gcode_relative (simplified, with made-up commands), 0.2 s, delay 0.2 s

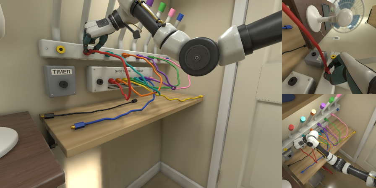R 751 -293 1035, 69 -28 -67, 38 93 0, 3, tips 18 34 125, 16 60 125, 7 45 63, -10 43 56, -22 42 51. Base. Camera 342 155 979, 37 -91 -20, -92 -38 3

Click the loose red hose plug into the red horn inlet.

G91 G1 X1.2 Y-3.0 Z-0.6 A-0.6 B-1.6 C2.9 S0.0
M100 (thumb) -0.5 1.1 -1.0
M100 (index) 0.3 -1.5 -1.1
